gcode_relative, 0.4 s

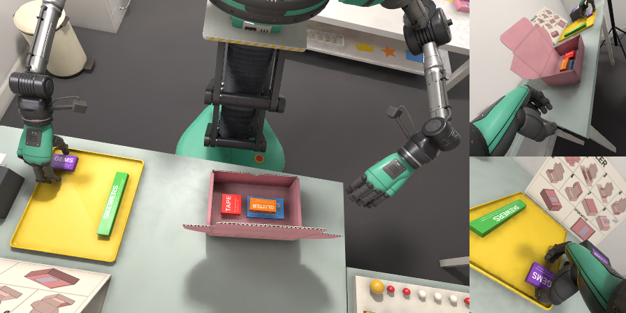R 405 -482 783, 0 -1 -100, 100 -6 0, 61, tips 15 9 124, 24 85 125, 6 85 125, -10 40 66, -21 39 59. L 416 296 850, 10 -10 -99, -64 76 -14, 26, tips 15 -26 125, 21 -68 125, 4 -67 126, -12 -67 121, -27 -70 109. Base. Camera 680 -75 1524, -43 7 -90, -6 99 10

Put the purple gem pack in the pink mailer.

T1 G91 G1 X0.6 Y0.0 Z-0.2 A0.0 B0.0 C0.0 S50.1
T1 M100 (thumb) -0.1 6.1 0.0
T1 M100 (index) 0.0 -6.2 0.0
T1 M100 (middle) 0.1 -4.4 0.0
